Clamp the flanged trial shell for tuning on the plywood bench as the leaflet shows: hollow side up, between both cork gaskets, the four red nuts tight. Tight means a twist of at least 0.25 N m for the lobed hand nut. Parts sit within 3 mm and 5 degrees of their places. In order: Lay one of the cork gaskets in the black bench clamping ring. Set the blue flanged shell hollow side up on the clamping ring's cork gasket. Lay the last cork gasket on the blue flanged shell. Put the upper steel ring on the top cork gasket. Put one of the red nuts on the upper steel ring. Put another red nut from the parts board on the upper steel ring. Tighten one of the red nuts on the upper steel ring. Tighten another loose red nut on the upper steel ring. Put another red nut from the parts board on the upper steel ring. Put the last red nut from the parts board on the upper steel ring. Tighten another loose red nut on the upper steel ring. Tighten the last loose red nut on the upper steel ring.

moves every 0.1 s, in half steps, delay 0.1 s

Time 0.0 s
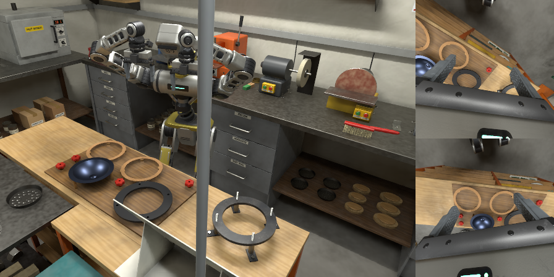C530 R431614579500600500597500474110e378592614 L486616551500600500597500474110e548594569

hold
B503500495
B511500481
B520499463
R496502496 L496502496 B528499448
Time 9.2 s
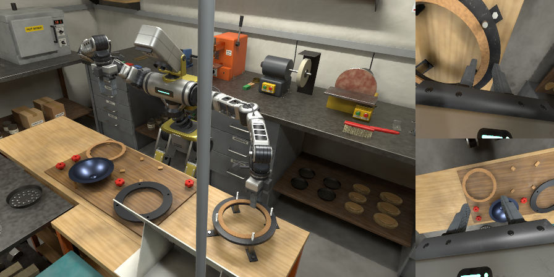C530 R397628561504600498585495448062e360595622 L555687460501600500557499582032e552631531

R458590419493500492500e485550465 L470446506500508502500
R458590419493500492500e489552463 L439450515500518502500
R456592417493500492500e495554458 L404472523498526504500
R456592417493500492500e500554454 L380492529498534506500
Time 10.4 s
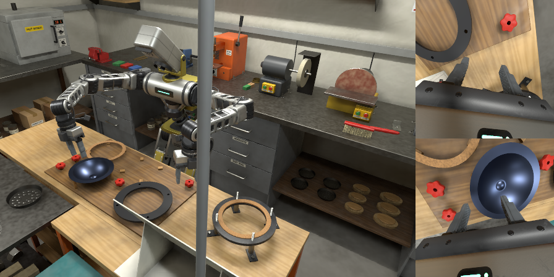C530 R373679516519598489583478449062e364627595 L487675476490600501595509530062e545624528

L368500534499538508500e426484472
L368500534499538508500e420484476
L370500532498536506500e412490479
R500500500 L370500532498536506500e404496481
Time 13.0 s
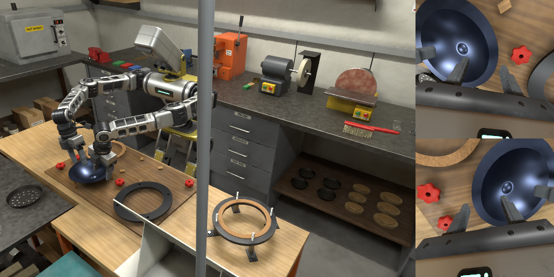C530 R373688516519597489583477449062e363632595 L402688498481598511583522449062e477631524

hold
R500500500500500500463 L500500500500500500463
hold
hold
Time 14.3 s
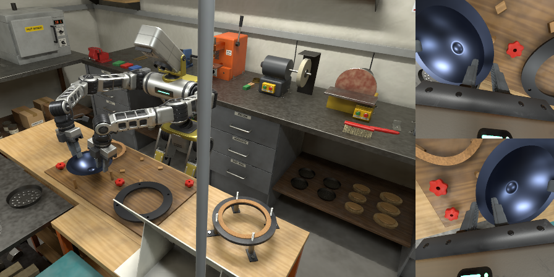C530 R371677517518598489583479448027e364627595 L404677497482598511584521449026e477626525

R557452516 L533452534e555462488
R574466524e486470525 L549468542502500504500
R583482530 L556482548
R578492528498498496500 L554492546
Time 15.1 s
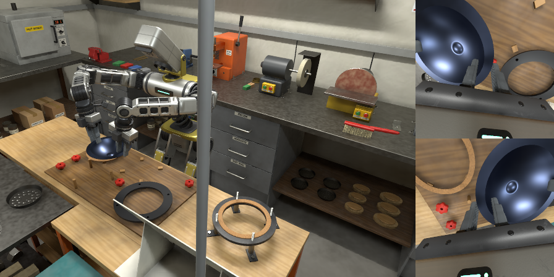C530 R390667527517598490583480449027e360618602 L423667507482598510584521450027e503616521

L489496511
hold
hold
R514496495496498496500 B499500505
L489496511 B498500512
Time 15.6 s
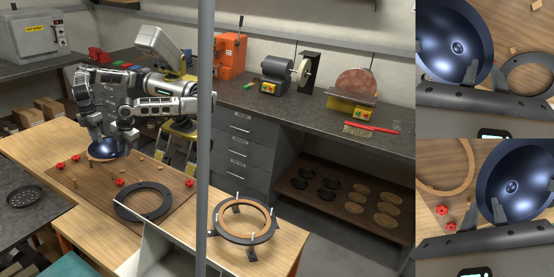C530 R391667528518598490584480449027e360618602 L424667508482598510584521450027e503616521

B496500521
R517496493 B495500529
L491496509 B494500538
L491496509 B493500545
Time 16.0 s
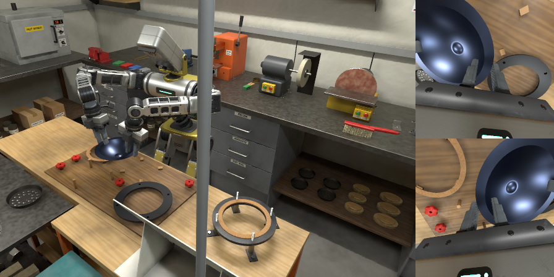C530 R400667524518598491587480456028e363618597 L434667506482598509588520457027e511616524

B491499552
B490499558
R516496497 B490499564
L488496507 B489500569
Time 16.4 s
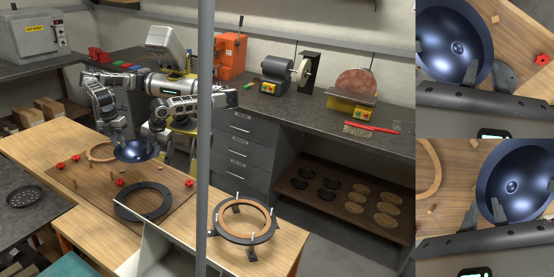C530 R421667518519598494593480471027e371618584 L457667506480598506594521472027e529616536

R518496497 B488499573
L488496507500500504500 B488499576
B487499579
B487499580
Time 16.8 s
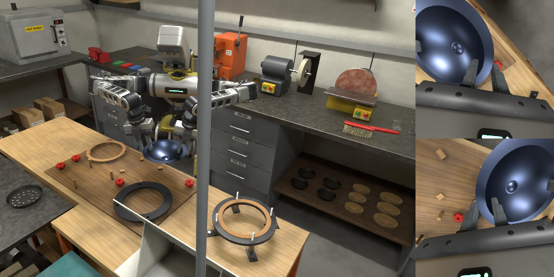C530 R450667515520598499598480493027e386618569 L489667512480598501598520495027e551616556

B487499580
R514496503500498494500 B487499580
B487499579
B488499576
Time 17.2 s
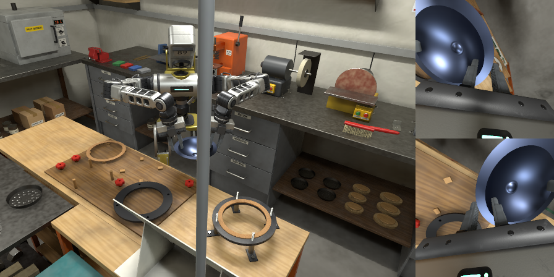C530 R482667519520598504596479517027e407618556 L520667526480598496596520519027e569616584

B488499573
B489499569
B490500564
L484494497 B491500558
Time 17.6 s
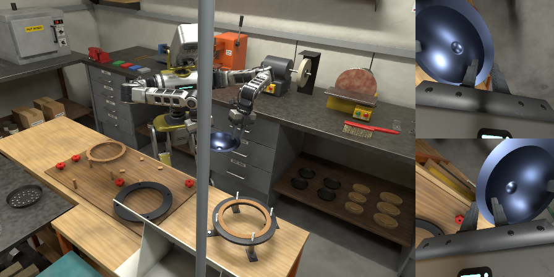C530 R508667530519598508590479538027e427618549 L544667545481598492590520540027e579616613

B492500551
L484496495 B493499544
B494500537
L483496493 B495500529
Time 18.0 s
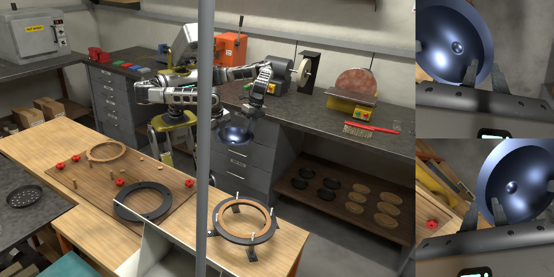C530 R525667540517598511583480551027e443618547 L558667560483598489583520553027e582616635

R511496509502500496500 B496500521
B498500512
R509496507 L483496491496504504500 B501500505
B509500504
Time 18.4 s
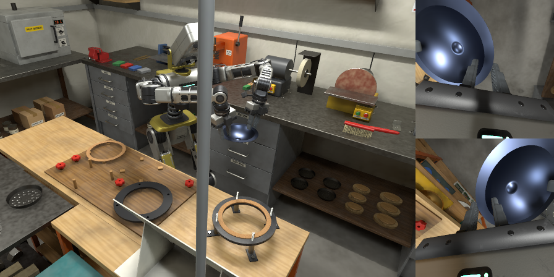C530 R530666545516598512581480556027e450618547 L562667567484598488580520557027e582616644

R511498509 B521500509
B534500515
B544501520
B553501524
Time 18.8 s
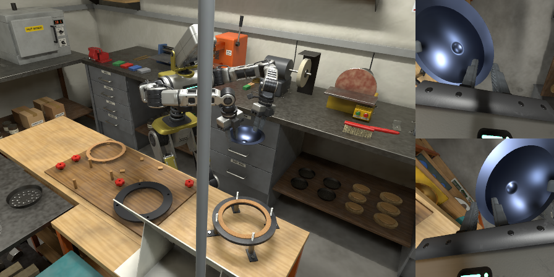C530 R540666538516598512579480558027e457618539 L571667561484598487578521559027e587616640

B559502527
R513498511 B562502529
B562502529
B559501527
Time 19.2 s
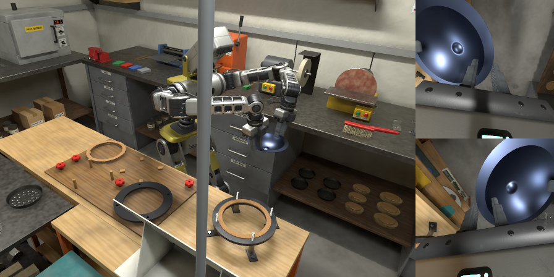C530 R566667523515598514573480565027e482618518 L595667549485598486573520566027e604616630

B553501524
B545501520
B534501516
R507494514 B522500511
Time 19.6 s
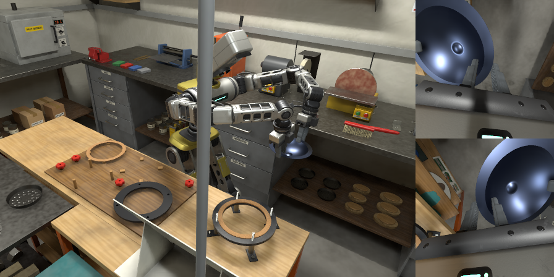C530 R588667512514598515569480570027e506618501 L615667540486598485568521570027e619616621

B510500505
hold
B500500500
hold
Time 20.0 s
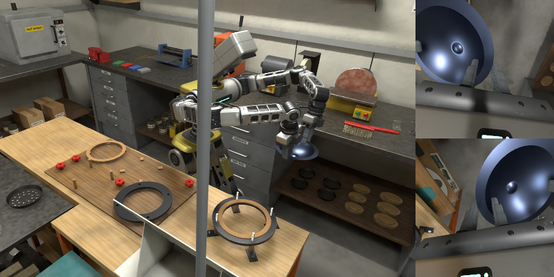C530 R592667511514598515568480571027e513618497 L619667539486598485567521571027e624616619

B502500501
B504500501
B504500502
B504500502
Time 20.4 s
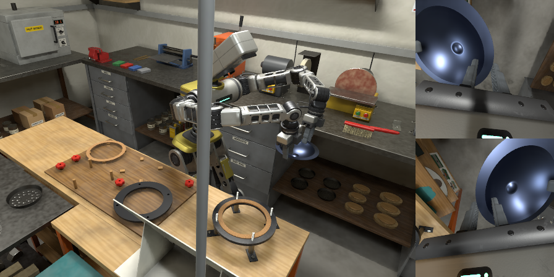C530 R593667510514598515567480571027e514618496 L620667538486598485567521572027e624616619

B505500502
B506500502
B506500503
B506500503
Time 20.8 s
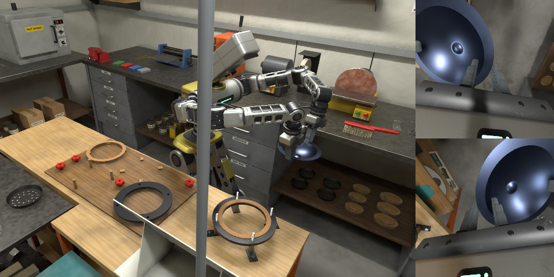C530 R596667509514598515567480571027e516618495 L622667537486598485566521572027e626616618

B506500503
B507500503
B508500503
B508500504
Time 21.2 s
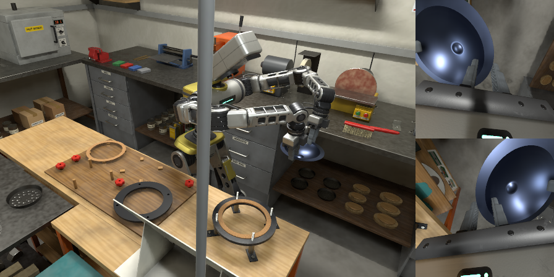C530 R599667508513598515566480572027e519618493 L625667537486598485566521573027e627616617

B508500504
B509500504
B509500504
B509500504
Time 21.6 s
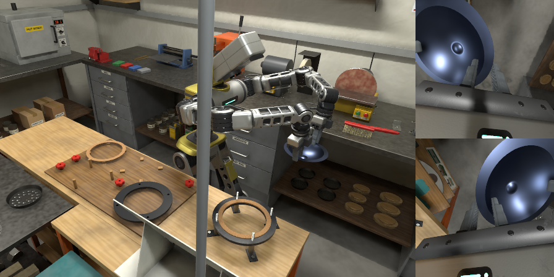C530 R603667507513598515565480573027e523618490 L628667535487598484565521573027e630616616

L487496491 B510500504
B510500505
B510500505
B510500505
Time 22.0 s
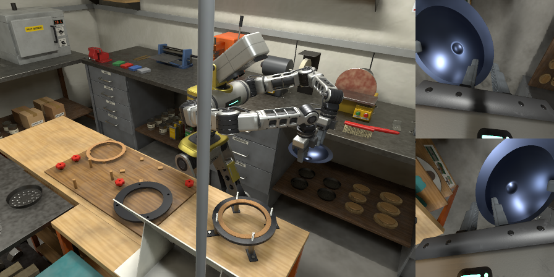C530 R607667505513598515564480574027e528618488 L632667534487598484564521574027e633616615

B511500505
B511500505
B511500505
B511500505
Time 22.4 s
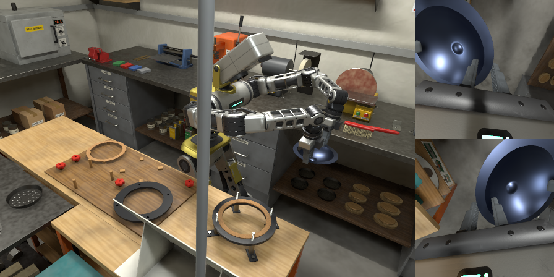C530 R612667503513598516563480575027e533618485 L637667533487598484562521575027e636616613

B511500505
B510500505
B510500504
B511500504
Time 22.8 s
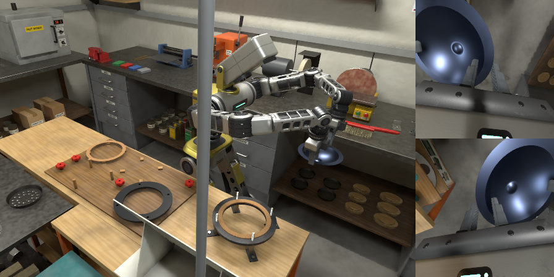C530 R617667502512598516562480576027e538618482 L641667531487598484561521576027e640616612

B511500505
B510500505
B510500505
B510500504
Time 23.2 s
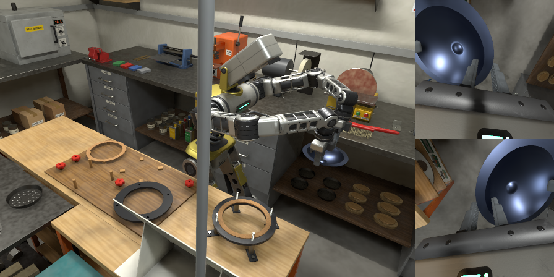C530 R622667500512598516561480577027e544618479 L646667530487598484560521577027e643616611

B510500504
B509500504
B509500504
B508501504
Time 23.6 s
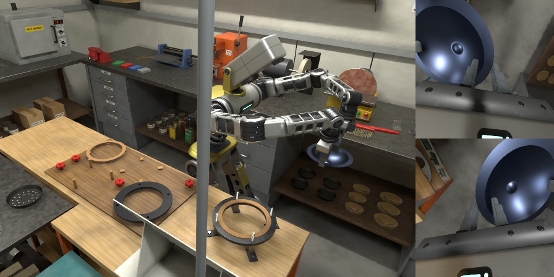C530 R626667499512598516560480577027e548618476 L650667529488598484559521578027e646616609

B508501504
B508500504
B507499503
B507500503
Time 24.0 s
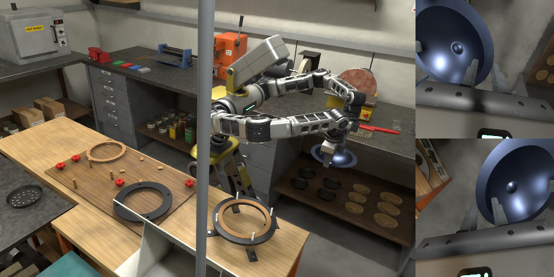C530 R630667498512598516559480578027e553618475 L654667528488598483558521579027e649616609

B506500503
B506500503
B505500502
B505500502
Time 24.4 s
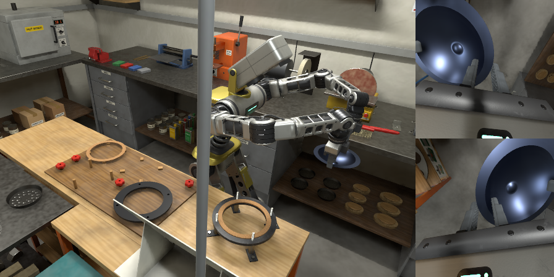C530 R633667497512598516558480579027e556618473 L656667528488598483558521579027e651616608

B504500502
B503500502
B503500501
hold
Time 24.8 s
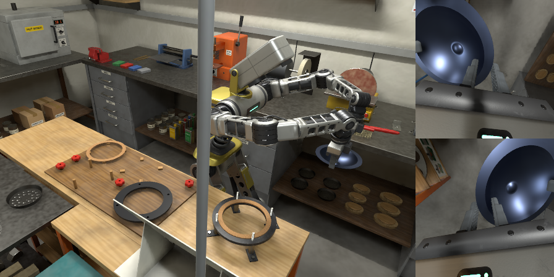C530 R635667496512598516558480579027e558618472 L658667527488598483557521579027e652616608

B502500501
hold
B502500501
B510500504
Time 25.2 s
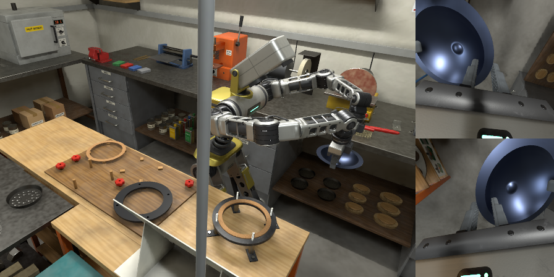C530 R636667496512598516558480579027e559618472 L659667527488598483557521580027e653616607

B524500511
B535501516
B538501517
B529500513
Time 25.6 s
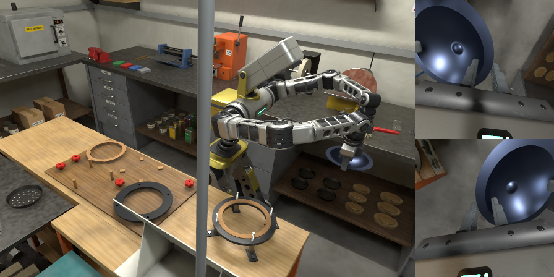C530 R648667493511598517555480581027e569618467 L670667525489598483554520582027e659616605

B513500506
L483492491496502502500 B501500496
B498500487
B499500478
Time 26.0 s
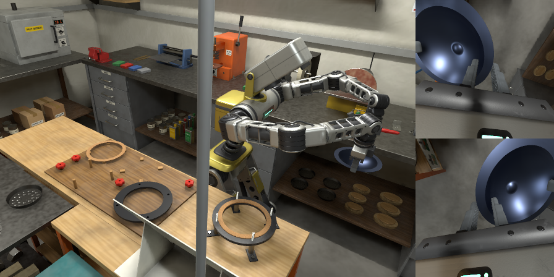C530 R653666491511598517554480581027e578618463 L674667523489598483554521582027e665616603

L491498485 B500500470
R505498512 B500500462
B500500454
B500500447
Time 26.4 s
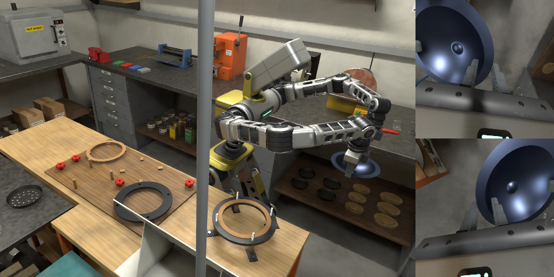C530 R644667481513598516562480576027e568618461 L669667511487598484561520576027e667616593

R509496511504500496500 B500500441
L487496489 B500500436
R507496512 B500500430
B500500426
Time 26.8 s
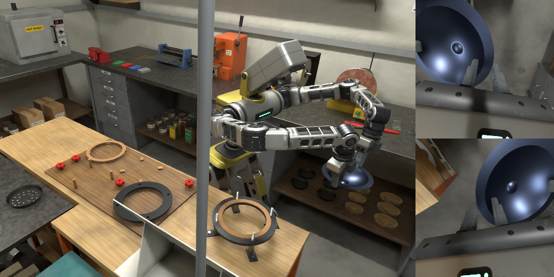C530 R625667465516598513576480562027e548618460 L655667490484598487575520563027e669616572

B500500423
B500500421
B500500420
L484496495 B500500420
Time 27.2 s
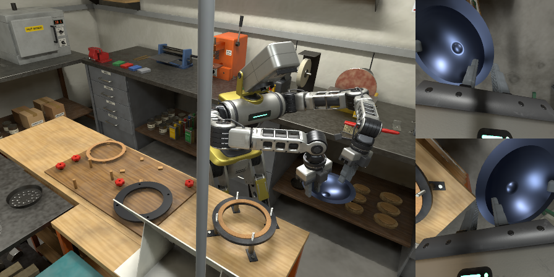C530 R598667451518598509588480542027e521618465 L632667468482598491588520544027e666616545

B500500421
B500500423
B500500426
B500500429
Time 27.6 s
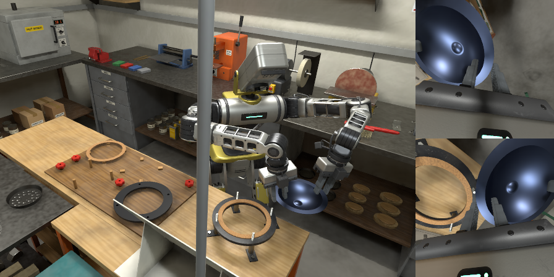C530 R567667444520598504596480520027e496618475 L605667452480598496596520521027e656616518

B500500433
B500500439
L486496503 B500500446
B500500453
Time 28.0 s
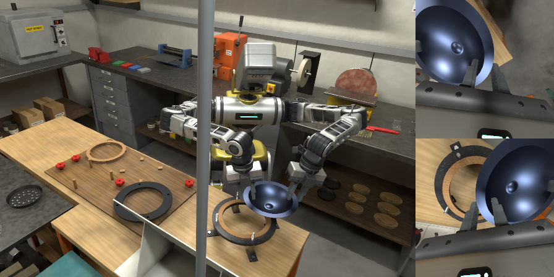C530 R542667444520598500598480501027e478618489 L580667444480598500598520502027e642616498

R518496503 B500500460
B500500468
B500500476
L488496505 B500500485
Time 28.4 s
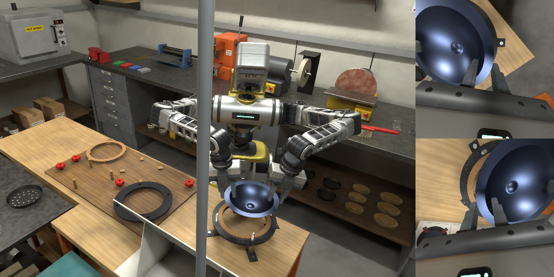C530 R527667446520598498597480489027e468618499 L565667442480598502597520491027e633616487

R518496501 B500500494
hold
hold
hold
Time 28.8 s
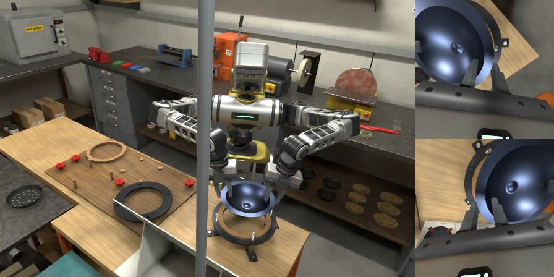C530 R525667446520598497597480488027e466618502 L563667442480598503597520489027e631616485

hold
R512502493 L482502495
R507510487500500494500 L477508490
R507526489 L477524492500504504500
R512536495 L482538499
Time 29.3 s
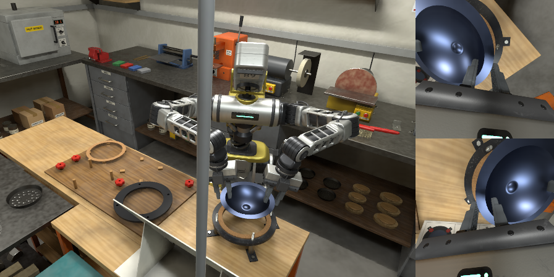C530 R524668445520598498597479487027e466619501 L563668440480598503597520489027e629617485

R516532499 L484534503
R516522501498500496500 L484522505
R514510501 L484510505
R514502501
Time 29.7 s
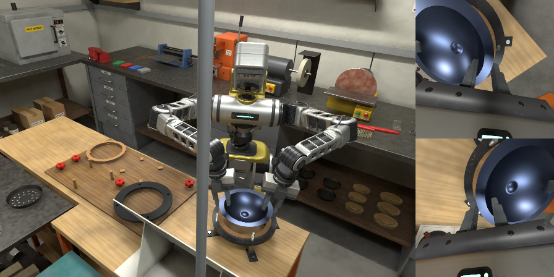C530 R524675444520598497597480487027e466622501 L562675439480598503597520488027e629620484

L486498505500502506500
hold
R516500501 L484498505
R516512499500500494500 L484510505500502504500
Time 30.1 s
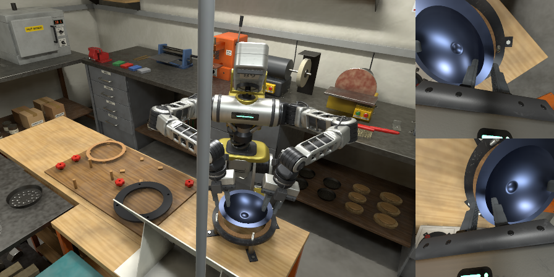C530 R524676444520598497597480487027e466623501 L562676439480598503597520488027e629621484

R514526499 L484524505
R514534499 L484532505
R516534501 L484532505500502504500
R516526501 L486526505
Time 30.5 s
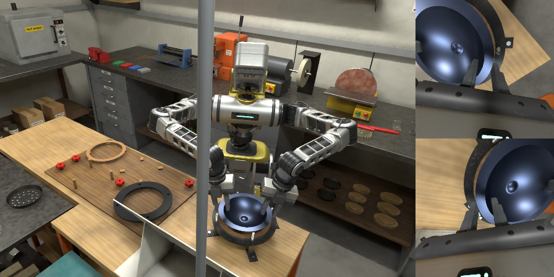C530 R524681444521598498597479487027e465625500 L562681439480598503597520488027e629623483

R516516501 L484518505
R516506499 L484508505
hold
hold
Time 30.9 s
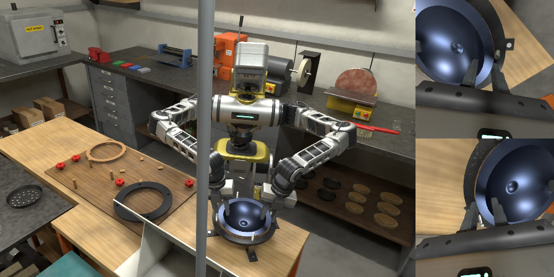C530 R524686444521598498597479487027e465628500 L562686439481598503597519488027e629625482

R516498501
hold
L486496503
R510498501 L490496503
R506498502 L494496502
R502498500 L498496502
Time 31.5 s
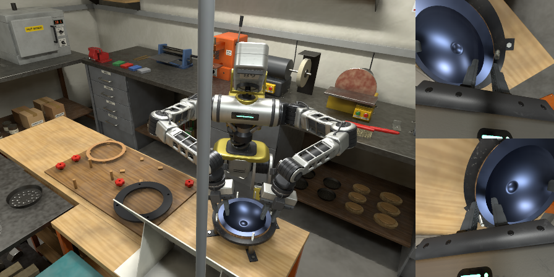C530 R524686444521598497597479487026e465628500 L562686439480598503597520488026e629625482

R500498500 L502498502
R496498500500500496500 L504498502
R494498502 L506498500
R492498503 L508498499
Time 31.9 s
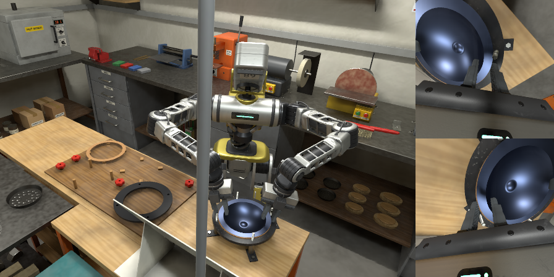C530 R523686445523597497596477487025e463628500 L563685439479598503597521487025e630625483

R490496501500500500515 L510498497
R494476500 L508482499
R492454505500504500500 L506464500500498500531
R468452527504526502500 L524456498500492496500e509472509
